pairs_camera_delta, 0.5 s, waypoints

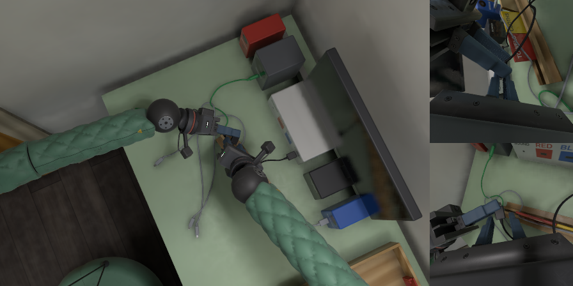R 50 5 1230, -15 -45 88, 82 44 37, 33. L 54 -27 1236, 90 21 39, -40 -3 92, 9. Base. Camera 2133, 2 -16 -99

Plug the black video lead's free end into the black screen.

R: position x=+0 y=+0 z=-1 rotation rx=+0.1 ry=+0.0 rz=+0.0 | L: position x=+0 y=+1 z=-2 rotation rx=+0.0 ry=-0.1 rz=+0.0 grip=-9 | base forward=+0 left=+0 turn_left=+0.0
